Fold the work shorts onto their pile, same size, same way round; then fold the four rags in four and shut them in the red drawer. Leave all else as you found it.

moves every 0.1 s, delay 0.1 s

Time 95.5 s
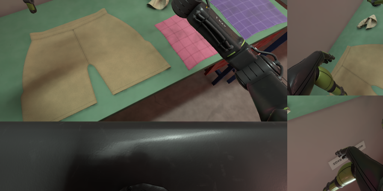C569 R513563398520476595404515524096t515488623i521606624m504606625r487607622l472604602e581591301 L427565352500600500499500400096t515512623i521394624m504394625r487393622l472396602e382563287 E500569

R512560490459513526500e491509497
R511561484459511518500e495504499
R510554482462506510500
R509544481467501504500
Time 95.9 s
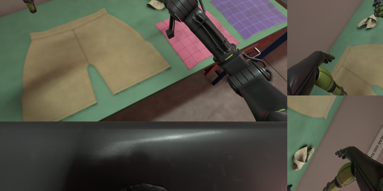C569 R518591392534540585406507534096t515488623i521606624m504606625r487607622l472604602e579594300 L427565352500600500499500400096t515512623i521394624m504394625r487393622l472396602e382563287 E500569

R508536480471497500500
R506530478474494499500
R505524475475493500500
R505519473476492501500
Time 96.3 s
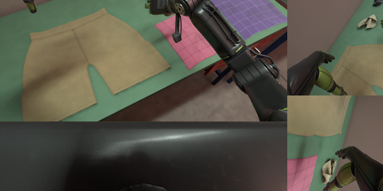C569 R521606382530571564405520522096t515488623i521606624m504606625r487607622l472604602e582590301 L427565352500600500499500400096t515512623i521394624m504394625r487393622l472396602e382563287 E500569

R504514472477491501500
R504510471479490501500e507490503
R504506471480490502500e508490503
R503502472481490503500e506492503
